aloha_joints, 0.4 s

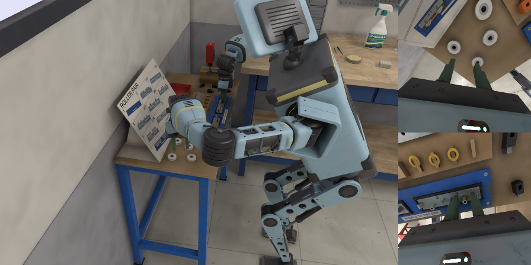R joints 141 59 -120 125 -90 73 -116, 423 -270 25, 1 0 -100, -1 -100 0, 26. L joints 131 42 -101 101 -84 84 -1, 526 205 71, 0 0 -100, -87 -50 0, 44. Torso joints 337. Base. Camera 243 1217 951, 16 -78 -61, -98 -21 1
[2.287, 0.726, -1.757, 1.767, -1.470, 1.471, -0.026, 0.40, 2.469, 1.024, -2.099, 2.188, -1.563, 1.274, -2.017, 0.24, 0.337, 0.000, 0.000, 0.000]

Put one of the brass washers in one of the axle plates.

[2.288, 0.726, -1.757, 1.768, -1.470, 1.471, -0.026, 0.40, 2.484, 1.028, -2.088, 2.191, -1.545, 1.290, -2.020, 0.22, 0.337, 0.000, 0.000, 0.000]
